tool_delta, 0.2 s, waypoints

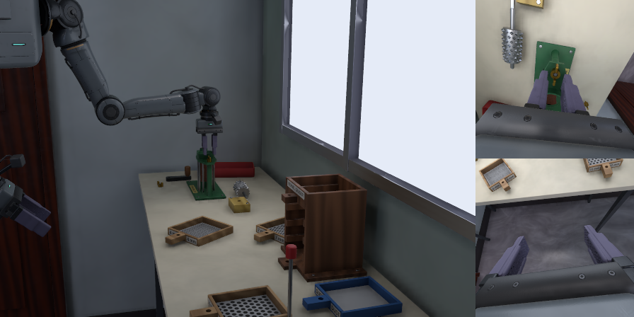R -450 418 1127, 70 67 25, 34 0 -94, 94. L -106 424 1904, 0 100 0, -98 0 -22, 25. Base. Camera 1408, 0 23 97, 100 0 0

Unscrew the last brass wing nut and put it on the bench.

R500500500 L500501511500500501500 B500500500
